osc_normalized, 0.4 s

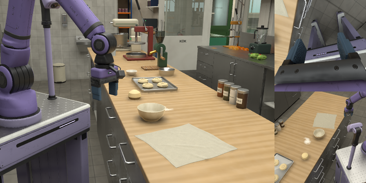R 666 4 1126, 0 0 -100, -14 -99 0, 73. Camera 1313 -803 1431, -51 82 -27, 85 53 1

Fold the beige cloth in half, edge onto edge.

[0.253, 0.517, -0.163, -0.006, -0.007, -0.111, -0.38]
